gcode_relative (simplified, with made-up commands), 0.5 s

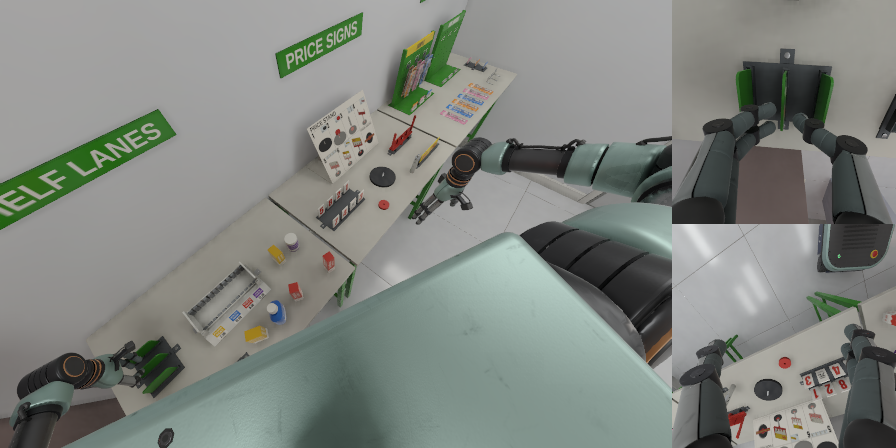R 357 -507 291, 0 0 -100, 0 100 0, 126, tips 0 -75 146, 12 74 147, -12 74 147. L 342 532 105, 6 3 -100, -90 -42 -7, 18, tips 0 18 145, 12 -17 147, -12 -17 147. Base. Camera 113 -28 911, 47 -21 -86, -42 -91 0

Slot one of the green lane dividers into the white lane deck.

T2 G91 G1 X2.7 Y1.9 Z-44.2 A0.0 B0.0 C0.0 S0.6
T2 M100 (thumb) 0.0 -9.6 -0.1
T2 M100 (index) 0.0 9.2 -0.1
T2 M100 (middle) 0.0 9.2 -0.1
